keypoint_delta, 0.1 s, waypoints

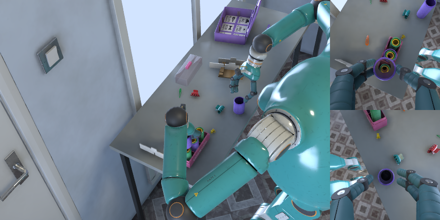R 192 1295 1212, -33 92 -22, -56 0 83, 50, tips 0 -34 146, 12 33 147, -12 33 147. L -37 1256 985, 8 91 40, 98 0 -20, 39, tips 0 29 145, 12 -27 146, -12 -28 146. Base. Camera 1396, -7 75 66, 100 9 0

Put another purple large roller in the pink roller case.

R500499500t500500500i500500500m500500500 L498506490486500503514500497t500489497i500507498m500509498 B500500500
